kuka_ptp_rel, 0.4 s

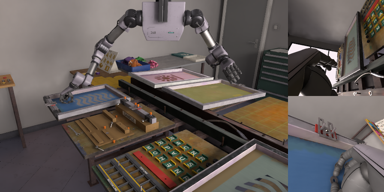R joints -32 46 73 4 -44 103, 191 -702 -1, 0 1 -100, 14 -99 -1, 5, tips 16 31 108, 22 58 109, 5 44 72, -11 40 63, -27 37 58. L joints -24 35 132 -11 -51 4, 427 413 282, 42 53 -74, -90 36 -26, 96, tips 15 12 123, 26 -105 124, 5 -106 125, -16 -106 122, -40 -102 103. Torso joints 707. Base. Camera 1685 23 668, -93 -9 -36, -9 100 0

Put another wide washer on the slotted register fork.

R: PTP_REL {A1 -3.71, A2 3.26, A3 4.26, A4 1.83, A5 -1.60, A6 2.82}
R: GRIP(0.0)
R: SET_thumb({thumb_x -0.1, thumb_y 1.8, thumb_z 0.4})
R: SET_index({index_x 0.0, index_y -1.0, index_z -0.3})
R: SET_middle({middle_x 0.0, middle_y 0.1, middle_z -3.2})
R: SET_ring({ring_x -0.1, ring_y 0.1, ring_z -2.9})
R: SET_little({little_x -0.1, little_y 0.0, little_z -2.9})
L: PTP_REL {A1 0.08, A2 -0.22, A3 0.01, A4 0.03, A5 -0.03, A6 -0.23}
